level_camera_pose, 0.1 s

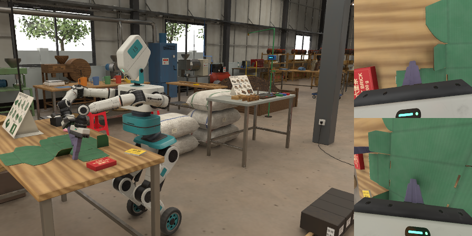R -635 538 1755, 32 86 -39, -56 50 66, 0. L -545 541 1508, -17 97 -19, -73 0 68, 0. Base. Camera 556, 0 21 98, 100 0 0
R341635689532586461444550566000 L364635627483597481427500568000 B500500500

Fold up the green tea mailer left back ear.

R342635689533587462444550566000 L364636627482597481427500568000
